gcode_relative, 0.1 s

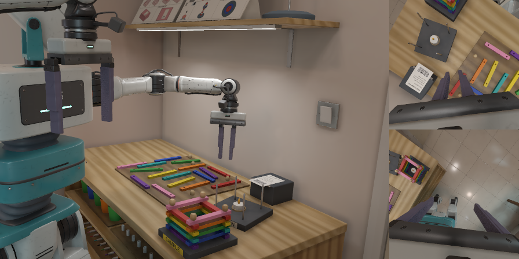R 356 -110 405, 0 0 -100, 0 -100 0, 128. L 375 579 159, 4 -14 -99, -96 -28 0, 27. Base. Camera 925 -667 572, -47 85 -23, 87 49 3

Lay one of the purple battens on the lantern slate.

T2 G91 G1 X-15.6 Y16.8 Z-0.4 A0.5 B0.0 C3.3 S27.3
